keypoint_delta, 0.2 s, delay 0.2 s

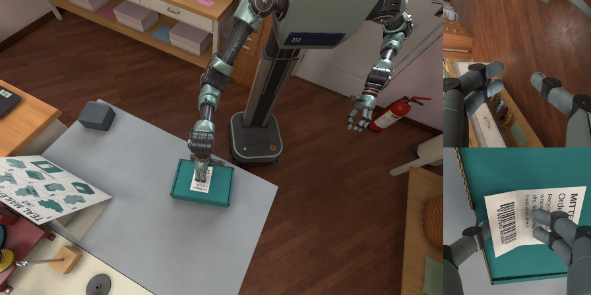R -26 812 279, -1 100 -7, -16 -7 -98, 43, tips 0 -35 144, 12 26 147, -12 26 146. L 660 746 489, -28 60 -75, -5 77 63, 30, tips 0 24 145, 12 -23 147, -12 -23 147. Base. Camera 914, 6 90 44, 100 -7 0

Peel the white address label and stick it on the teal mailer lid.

R499502479504489543503510534t500497501i500500500m500500500 L500500500501497497500504503t500500500i500500500m500499500 B500500500
